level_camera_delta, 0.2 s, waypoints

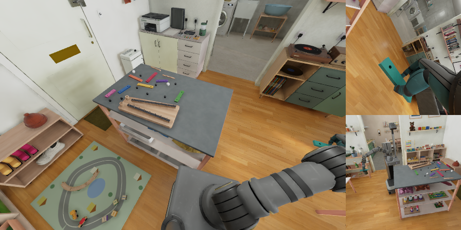R 768 534 220, 23 97 -11, 42 0 91, 14, tips 12 21 104, 13 57 105, 5 37 54. Base. Head 15 52. Camera 660, 0 79 62, 100 0 0

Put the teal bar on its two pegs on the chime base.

R500500500500500500486t501507499i501494499m500500500 B504521466 E499500
